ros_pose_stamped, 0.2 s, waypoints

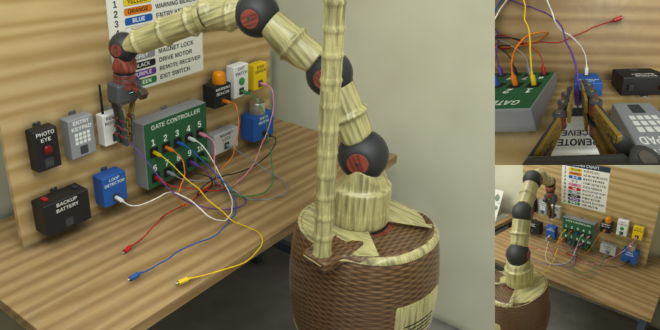R 659 349 1025, 10 2 -100, -22 98 0, 12. Base. Camera -887 1087 1733, 71 -55 -43, -61 -79 0
pose: {position: {x: 0.6594, y: 0.3488, z: 1.0254}, orientation: {x: -0.108, y: 0.993, z: 0.006, w: 0.049}}
gripper: {position: 0.0122}
base: {forward: 0.0000, left: 0.0000, turn_left: 0.000}

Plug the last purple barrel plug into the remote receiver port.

pose: {position: {x: 0.6596, y: 0.3488, z: 1.0268}, orientation: {x: -0.109, y: 0.993, z: 0.007, w: 0.052}}
gripper: {position: 0.0003}
